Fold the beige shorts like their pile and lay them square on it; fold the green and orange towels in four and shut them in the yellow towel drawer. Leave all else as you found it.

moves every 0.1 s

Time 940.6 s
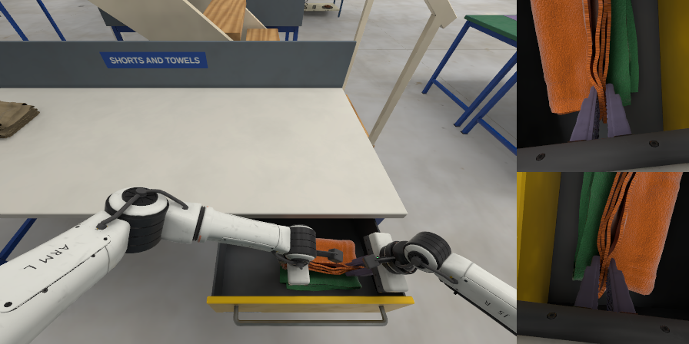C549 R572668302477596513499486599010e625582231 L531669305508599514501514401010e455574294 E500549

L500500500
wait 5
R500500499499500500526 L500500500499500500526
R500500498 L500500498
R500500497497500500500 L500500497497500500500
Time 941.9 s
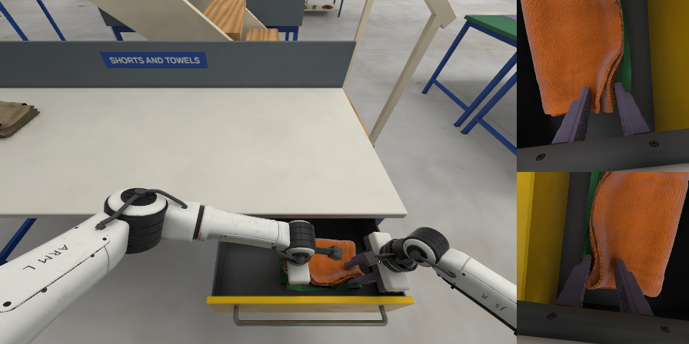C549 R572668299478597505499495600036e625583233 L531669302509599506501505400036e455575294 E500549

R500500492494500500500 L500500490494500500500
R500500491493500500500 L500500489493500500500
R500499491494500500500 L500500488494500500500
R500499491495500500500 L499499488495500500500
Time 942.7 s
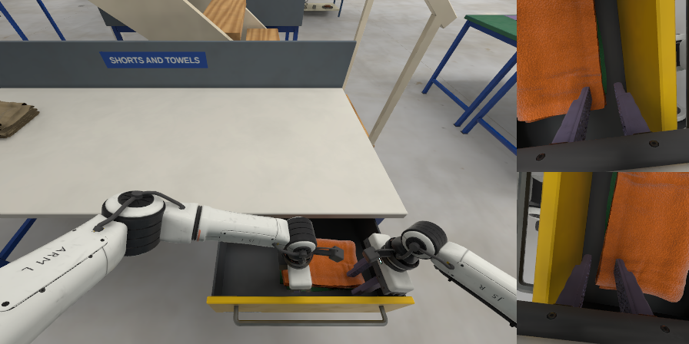C549 R572666292478597491499509600036e625582235 L531667292509599491501491400036e454576293 E500549

R500495498 L500495497
hold
hold
hold
R500489501500500500497e501499499 L499489500501500500504
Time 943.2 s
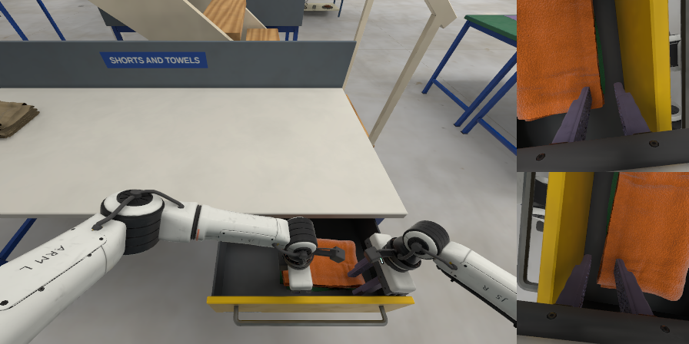C549 R573666291478597491499509600036e626582235 L531666292509599491501491400036e454575293 E500549

R499478503500500501496 L499477501501500500508
R499474502501500501500 L498472503501500499500
R500474502501500501497 L496472503501500499514
R500473501 L494471505502500499500
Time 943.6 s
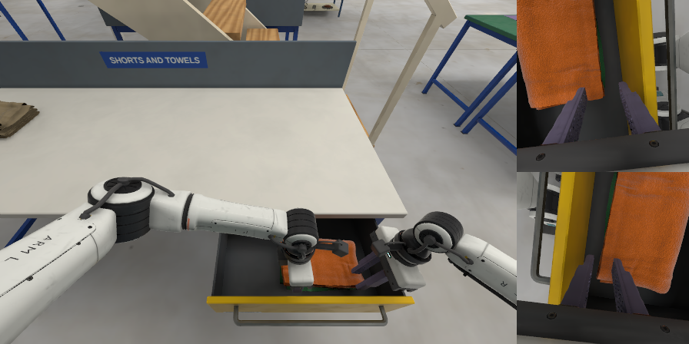C549 R572655292477597492499508600029e628578235 L530655293510599493501493400050e450570297 E500549

R500473500500500501493 L492470505502500499513
R498471499501500502500 L488468506502499496500e476482509
R497470496501500503491 L481467506502499493514
R495472491501500503500 L473468507502500491500
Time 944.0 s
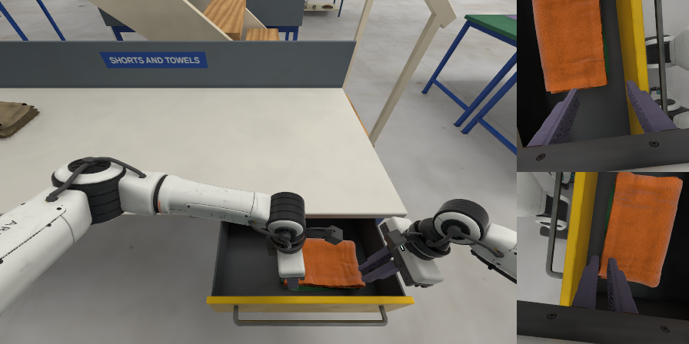C549 R572643292474596494499506600013e632571235 L524641295516599497501497400078e439563300 E500549

R493477487501500503496 L467471508503500490511
R493487482501500503500 L463477508502500489500
R492495477502500503500e510478484 L460483507500500488511
R491499470502500503500 L457488507500500487500
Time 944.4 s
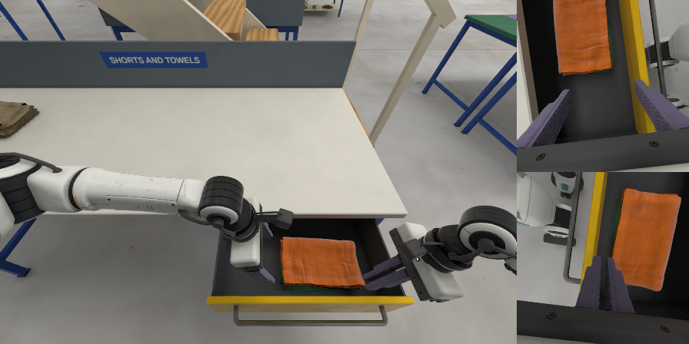C549 R569636284470595496499504600009e637562230 L508630299533594500501500400100e412558295 E500549

R492500466502500502492e515449494 L456490506500500487510
R492500469502500502500e515429517 L458492505500500488500
R492501473502500502500 L462495505499500489500
R492501476501500502500 L464498505499500490506
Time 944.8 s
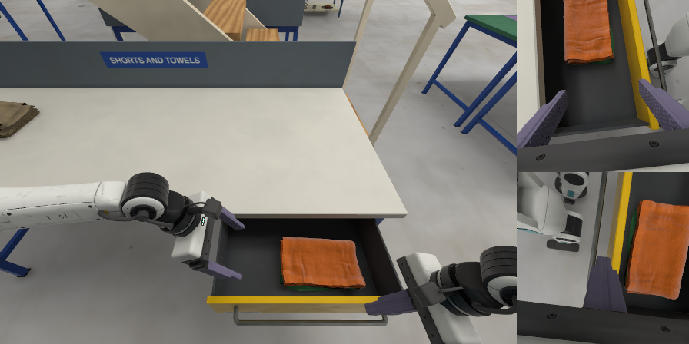C549 R565636271468595500499500600000e642535235 L490627301550587500501500400110e387554277 E500549

R493502479500500502500 L464500505500500489500
R495505483 L465502504500500489505
R496508486 L467504504500500490500
R497510488 L470506503500500492504
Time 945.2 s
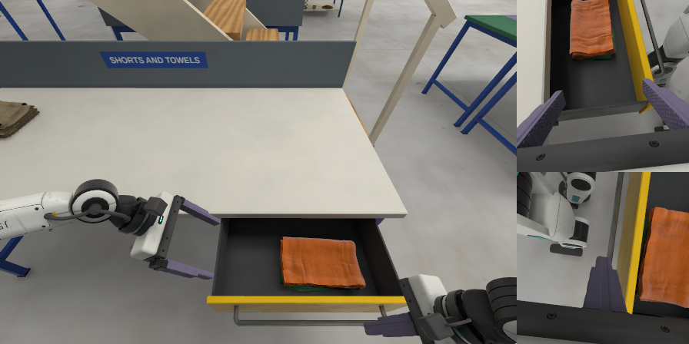C549 R563638263466594500499500600000e642532238 L475627303563578501501500400121e375551260 E500549

R498510490 L473507502500501492500
R498510492 L475508502500501492503
R497510493 L476509502500500493500
R498508495 L483507501500500495500
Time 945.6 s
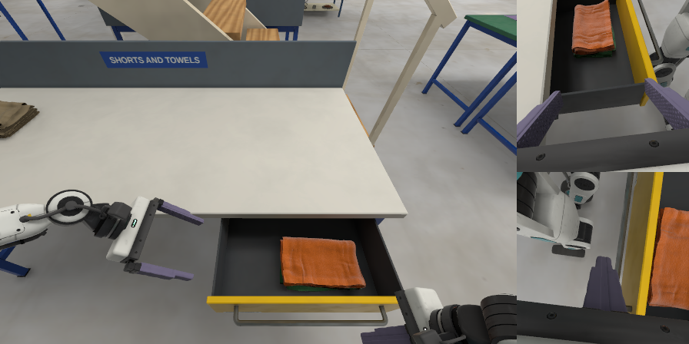C549 R562642259466594500499500600000e642539233 L464631303572570500501499400128e372550251 E500549

L492503501
hold
hold
hold
hold
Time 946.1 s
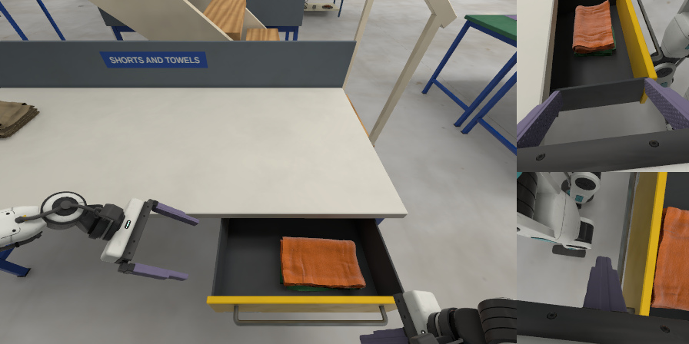C549 R561643258466594500499500600000e642540232 L462631304573568500501500400128e372551250 E500549

hold
L501500499
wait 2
L500500500
hold
R500502500
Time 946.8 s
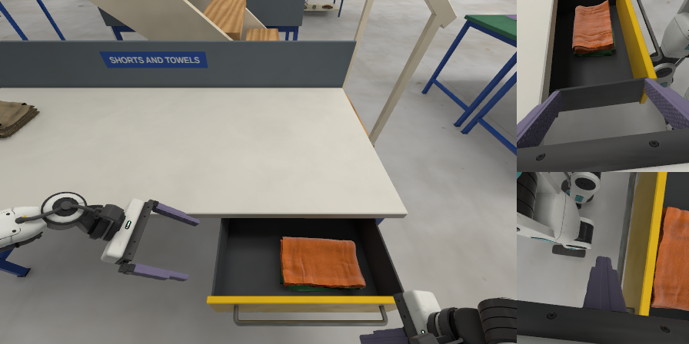C549 R561643258466594500499500600000e642540232 L462631303573568500501500400128e372551250 E500549

R498511499
R496521498
R495524498e490541471
R496523499e490533478
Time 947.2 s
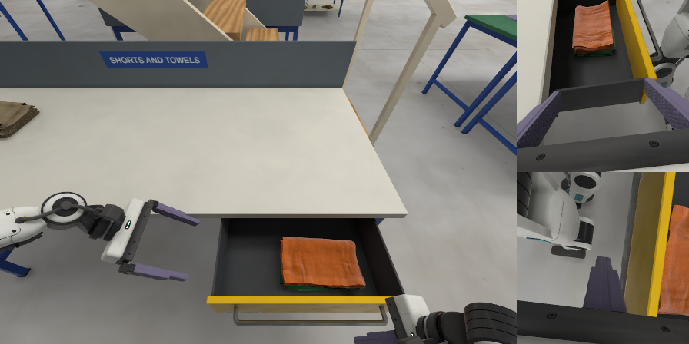C549 R560651258466594499499500600000e640553223 L462631303573568500501500400128e372551250 E500549

R497520500
R498517500
R498512502
R499507505
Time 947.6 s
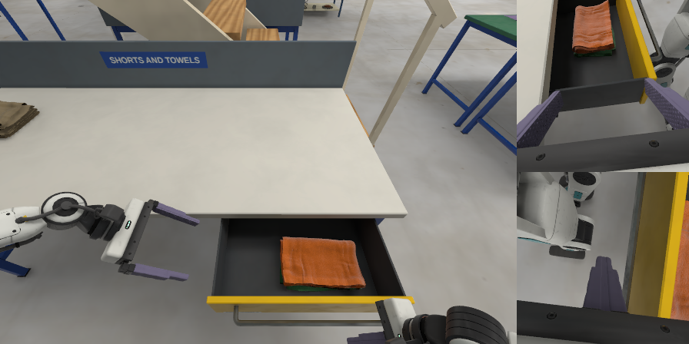C549 R559658258466594500499500600000e636562218 L462631303573568500501500400128e372551250 E500549

R500503515501500500500
R500501526502500500500
R500501531503500500500
R500501535505500499500
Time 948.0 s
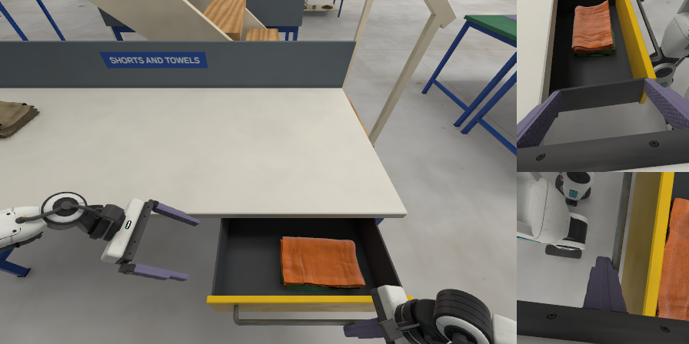C549 R559659265466594500499500600000e634567220 L462631304573568501501500400128e372551251 E500549

R501501545507500499500
R501501546507500499500
R501501547508501499500
R500501547509501499500
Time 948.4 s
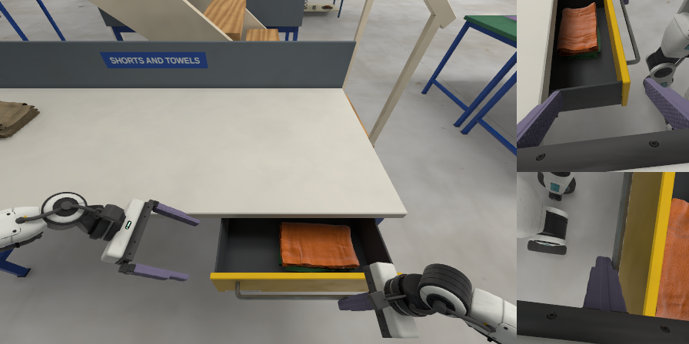C549 R559659279468594506499493600000e631574224 L462631304573568501501500400128e372551251 E500549

R501502547510500499500
R501502546510500498500
R501502544510501498500
R501502543510501499500
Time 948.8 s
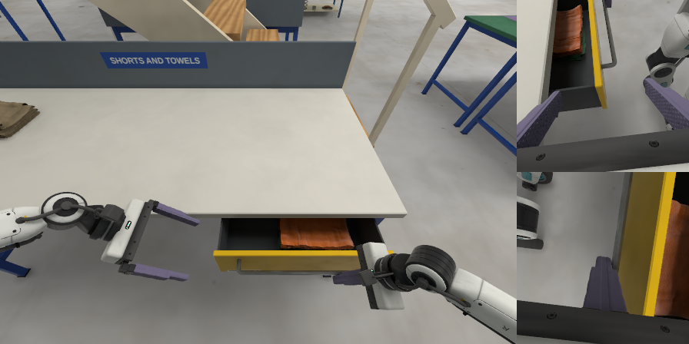C549 R559660295470594517499482598000e627580228 L462631304573568501501500400128e372551251 E500549

R501502542509501499500
R501502540508501498500
R501502538508501498500
R501502536508501499500
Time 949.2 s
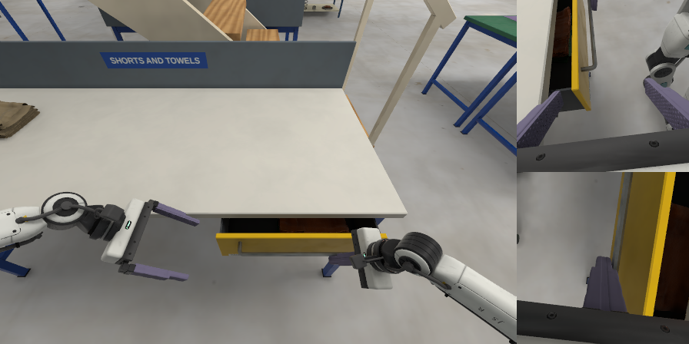C549 R559660308471592526499473596000e624585232 L462631304573568501501500400128e372551251 E500549

R501502534507501499500
R501502532506501499500
R501501530506501499500
R501501528506501499500
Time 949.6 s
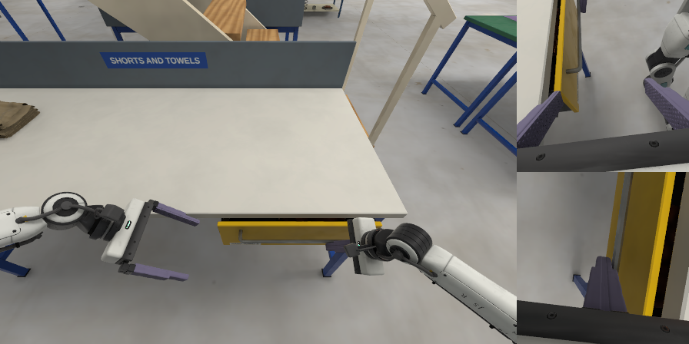C549 R559660317473590533499466594000e621587236 L462631304573568501501500400128e372551251 E500549

R501501528506501499500
R501501526505501499500
R501501520504500499500
hold
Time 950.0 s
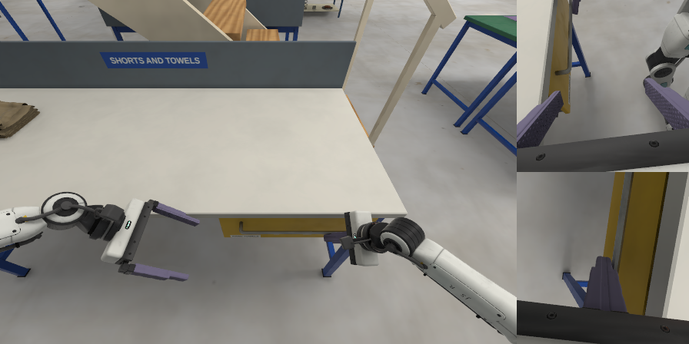C549 R559661324474589537499461592000e619589238 L462631304573568501501500400128e372551251 E500549

hold
hold
R501500510
R501500512
R501500514502501500500
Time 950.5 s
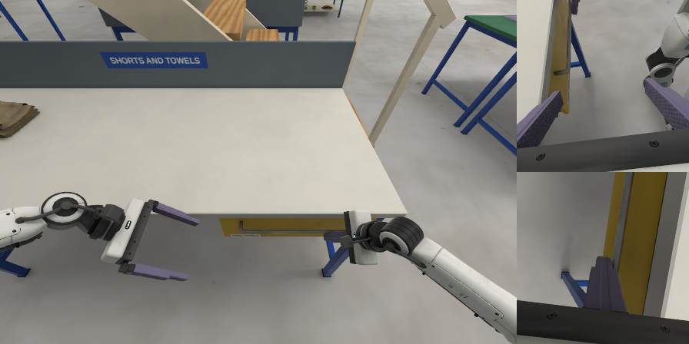C549 R559661325474589537499461592000e618590239 L462631304573568501501500400128e372551251 E500549

R501500515e494505503
R501500515
R501500514502500501500
R502500514
